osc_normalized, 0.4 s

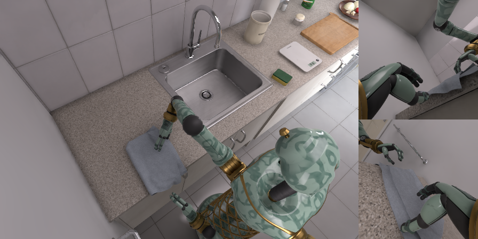R 212 -447 935, 27 13 -95, 86 41 30, 70, tips 13 -2 104, 18 81 105, 3 81 106. L 304 -229 912, 16 -97 -17, -27 12 -96, 24, tips 13 -21 104, 17 -58 105, 3 -57 105. Camera 453 -81 1867, -35 -39 -85, -80 60 5

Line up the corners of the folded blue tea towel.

[0.002, 0.003, 0.000, 0.000, 0.000, 0.000, -0.75, 0.000, 0.000, 0.000, 0.000, 0.000, 0.000, 0.000, 0.000, 0.000, -0.181, -0.016, -0.063, -0.044, -0.363, 0.054, 0.39, 0.000, 0.000, 0.000, 0.000, 0.000, 0.000, 0.000, 0.000, 0.000]
